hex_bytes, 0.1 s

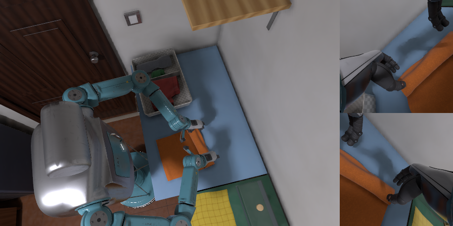R 126 1167 184, -1 100 -1, 95 1 32, 40, tips 15 19 124, 21 75 126, 4 75 125. L 66 1169 355, -2 100 0, -95 -2 -32, 40, tips 15 -19 124, 21 -74 126, 4 -74 125. Base. Camera 2044, -7 93 37, 100 7 0

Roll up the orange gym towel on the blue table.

7FD81580584C80080093D8008008008008008008008008008037EB8007B57FF7FF953800800800800800800800800800800800800
